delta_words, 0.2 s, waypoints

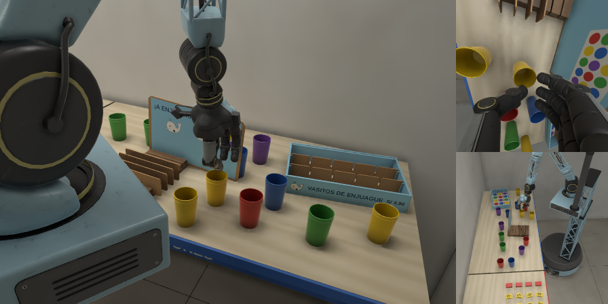R 4 443 763, 17 96 24, 32 -28 91, 15, tips 0 -20 175, 30 18 178, 0 18 178, -30 18 178. Base. Camera 584, 3 49 87, 100 -5 0

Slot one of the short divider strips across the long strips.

R left 104 down 7 away 18 tipleft 1 open 1t500500500i500500500m500500500r500500500 B500500500
